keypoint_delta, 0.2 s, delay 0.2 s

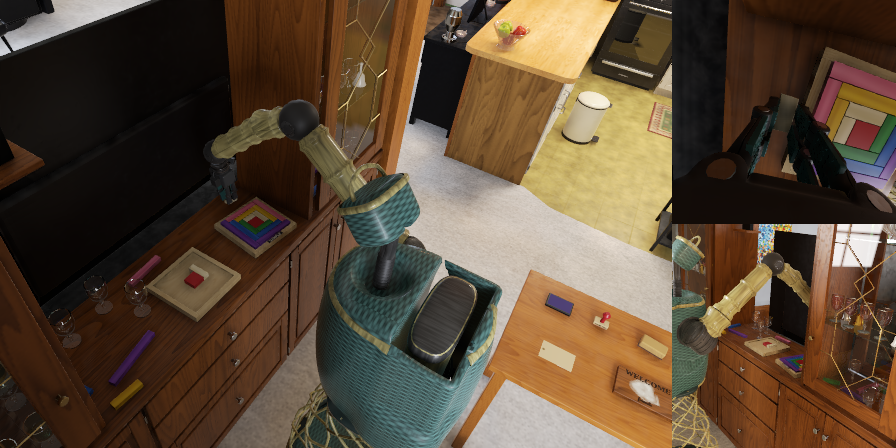R -316 1323 1476, 11 99 11, 78 -2 -62, 22. Base. Camera 2307, 6 70 71, 100 -8 0

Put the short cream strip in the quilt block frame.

R460496407501500495495500506 B500500500
